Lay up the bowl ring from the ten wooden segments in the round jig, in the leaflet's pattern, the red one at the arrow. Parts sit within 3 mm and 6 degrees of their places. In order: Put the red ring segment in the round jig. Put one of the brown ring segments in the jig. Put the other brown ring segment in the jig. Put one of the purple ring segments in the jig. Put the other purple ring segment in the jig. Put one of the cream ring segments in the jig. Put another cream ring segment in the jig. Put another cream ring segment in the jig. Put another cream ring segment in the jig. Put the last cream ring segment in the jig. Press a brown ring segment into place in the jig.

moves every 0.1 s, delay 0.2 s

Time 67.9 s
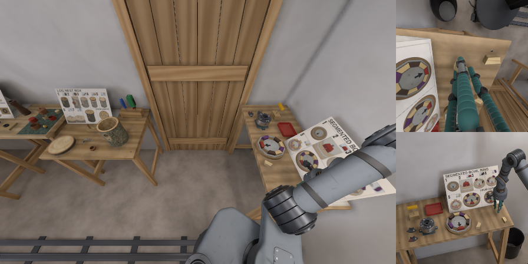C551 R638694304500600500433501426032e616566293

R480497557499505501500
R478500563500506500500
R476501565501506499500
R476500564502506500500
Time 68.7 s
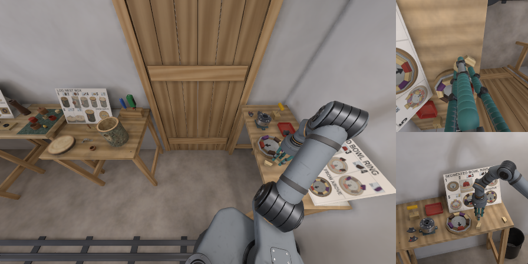C551 R622687348500600499423499437032e597570317

R490504530502503500500
R496504515
R499503505
R501502501
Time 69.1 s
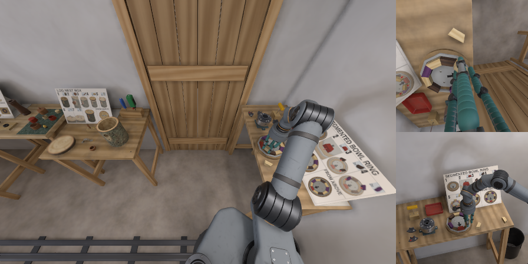C551 R614688368500600499419500442032e591579327

hold
hold
R500501500
hold
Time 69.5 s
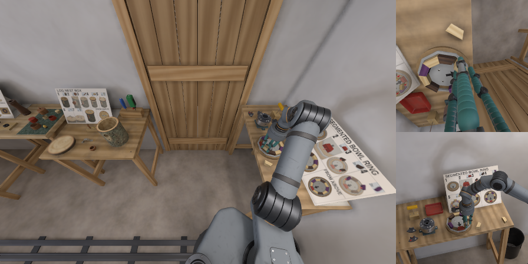C551 R614689369500600500419500442032e591580328

R500500500
hold
hold
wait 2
R501500499
